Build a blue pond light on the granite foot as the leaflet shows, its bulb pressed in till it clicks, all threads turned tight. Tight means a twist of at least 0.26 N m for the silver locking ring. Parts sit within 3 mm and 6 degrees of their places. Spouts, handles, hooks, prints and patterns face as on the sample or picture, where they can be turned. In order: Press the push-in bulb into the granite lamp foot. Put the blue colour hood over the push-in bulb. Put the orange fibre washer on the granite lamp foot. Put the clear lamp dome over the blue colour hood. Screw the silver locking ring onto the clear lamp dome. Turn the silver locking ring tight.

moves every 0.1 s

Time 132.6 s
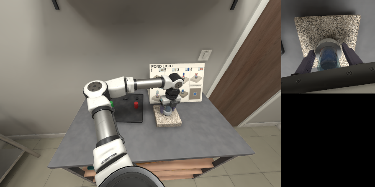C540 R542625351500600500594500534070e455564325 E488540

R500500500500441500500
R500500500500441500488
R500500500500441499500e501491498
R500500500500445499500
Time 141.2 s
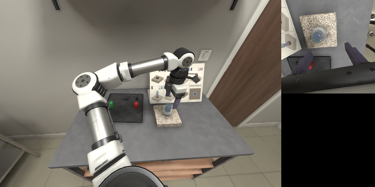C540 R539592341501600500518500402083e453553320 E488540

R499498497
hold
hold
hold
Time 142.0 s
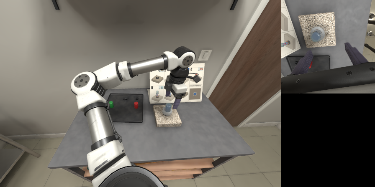C540 R538592340500600500518500402083e453552320 E488540

done
